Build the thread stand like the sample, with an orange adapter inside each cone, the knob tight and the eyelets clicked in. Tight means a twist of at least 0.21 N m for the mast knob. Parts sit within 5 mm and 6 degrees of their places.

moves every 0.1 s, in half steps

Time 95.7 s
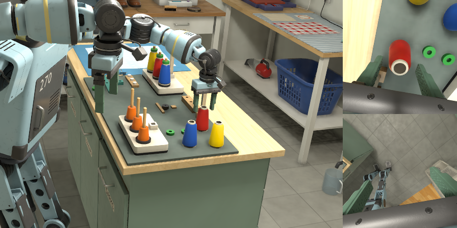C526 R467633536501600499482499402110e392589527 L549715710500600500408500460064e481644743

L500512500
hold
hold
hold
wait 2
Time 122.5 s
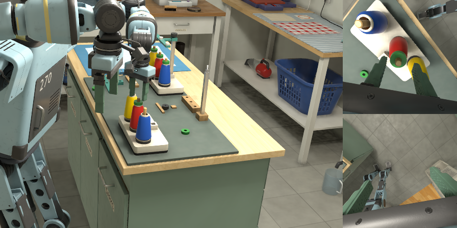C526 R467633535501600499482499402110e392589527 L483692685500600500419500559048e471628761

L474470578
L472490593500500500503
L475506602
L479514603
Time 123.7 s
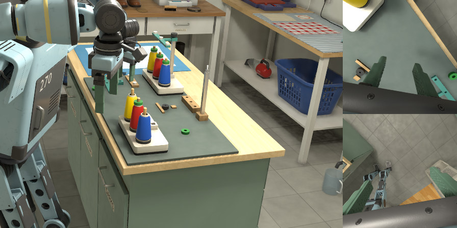C526 R467633536500600499482499402110e392590527 L466700747500600499419501559051e409646799

L445532584e385528494
L440534581e388520485
L437534578e390514478
L437534578503500500500e398510472
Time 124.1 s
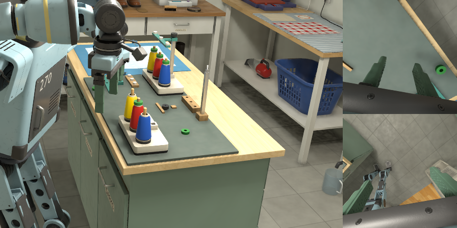C526 R467633536501600499482499402110e392589527 L454708765500600499419501559051e383650796

L437536575e408508468
L437536575e416504465
L438538577e428500465
L441540577e439498468
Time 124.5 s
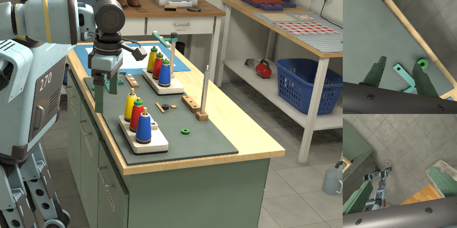C526 R467633536501600499482499402110e392589527 L441716781500600499419501559051e364651789

L449542571
L459542564e479476490
L475534545e497472500
L486524526e504476504
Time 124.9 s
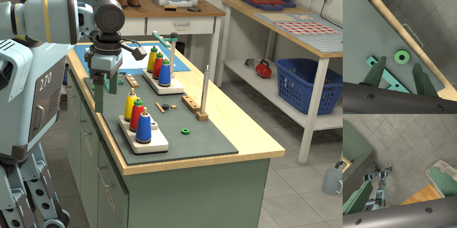C526 R467632536501600499482499402110e392589527 L432724794500600500419501559051e358648786

L496514510
hold
hold
hold
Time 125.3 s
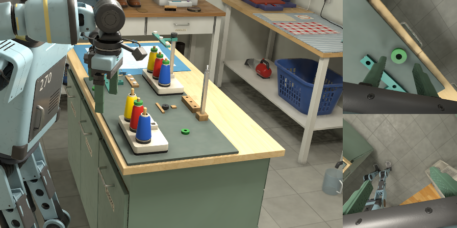C526 R467633536501600499482499402110e392589527 L431726796500600500419500559051e359646786

L500508497
L500520494
L500530494
L501536496e516498510
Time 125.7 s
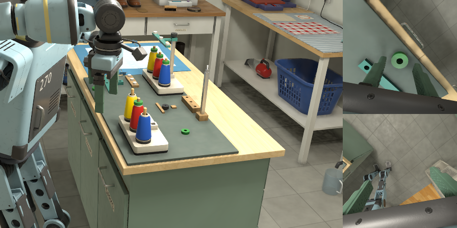C526 R467633536501600499482499402110e392589527 L431731795501600500419501559051e360647787

L500530497e518488510
L500518500500500500460e514486508
L500508500500500500460
L501502499500500500460
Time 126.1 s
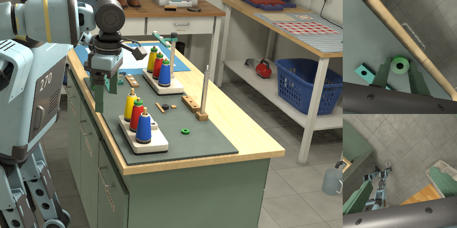C526 R467632536501600499482499402110e392589527 L432735795501600500419501559033e363645789

L497502500500500500490
L497502500500500500490
L497502500499500501490
hold
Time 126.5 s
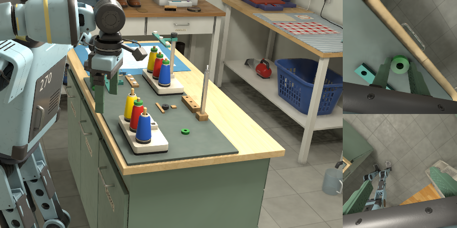C526 R467633536501600499482499402110e392589527 L432735795500600499419501559033e363645789

hold
hold
L503486491501500501500
L510470482
L528454460500500500500
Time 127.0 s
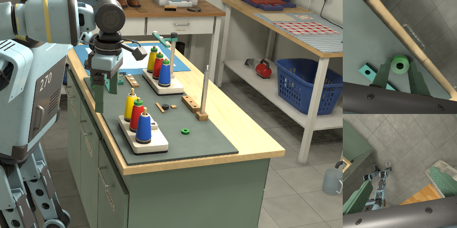C526 R467633536501600499482499402110e392589527 L432732793500600500419500559033e363644789

L545444440e518498510
L556442432e534504517
L563444433e550504524
L566446436e562504528
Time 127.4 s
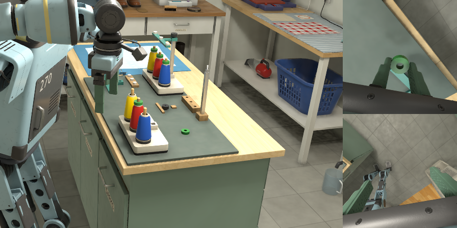C526 R467633536501600499482499402110e392589527 L443719779500600500419500559033e370643792

L566450436e574504528
L566450433e582504525
L565450432e588502522
L560450428499500499500e591500516
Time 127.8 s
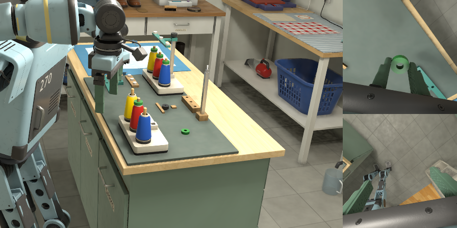C526 R467633536500600499482499402110e392589527 L455709767499600500419499559033e388644798

L552450422e593496511
L543450416e595492507
L536452412e599490499
L529452408
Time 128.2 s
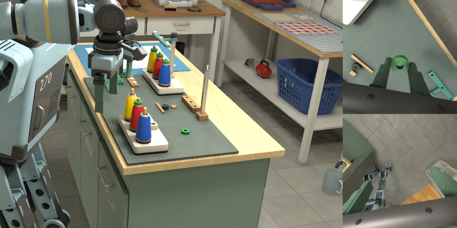C526 R467633536501600499482499402110e392589527 L467697747500600500419500559033e409643799

L522452407
L519456407
L518456405
L516456404
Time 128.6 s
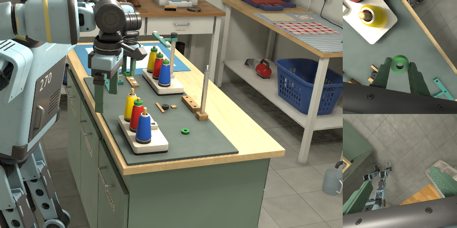C526 R467633536501600499482499402110e392589527 L471687727500600500419500559033e433638793

L521458405
L524462411e594464444
L526470422
L519486446
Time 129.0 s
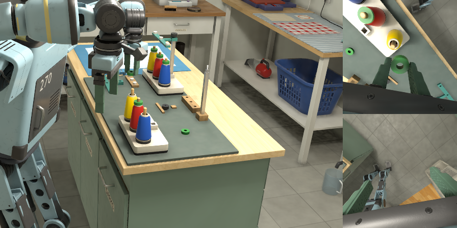C526 R467633536501600499482499402110e392589527 L475679708500600500419499559033e453631781

L511502472
L504506490
hold
hold
